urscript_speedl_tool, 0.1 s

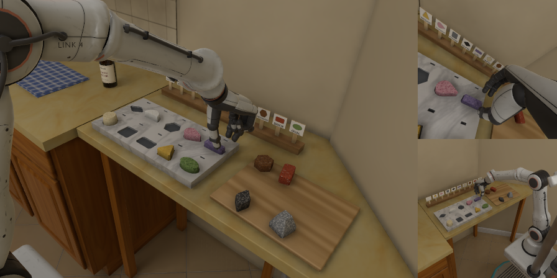R 69 533 745, 0 100 0, 69 0 72, 42, tips 21 35 177, 34 98 179, 9 98 178, -14 57 91, -31 56 84. Base. Camera 604, 2 58 81, 100 -4 0

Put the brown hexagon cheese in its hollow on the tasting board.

speedl(in_tool([-0.212, 0.087, -0.001, 0.01, 0.01, 0.37]), a=5)
rq_move(144)
set_thumb([0.000, 0.000, 0.000])
set_index([0.000, 0.000, 0.000])
set_middle([0.000, 0.000, 0.000])
set_ring([0.000, 0.000, 0.000])
set_little([0.000, 0.000, 0.000])
set_base([0.000, 0.000, 0.00])
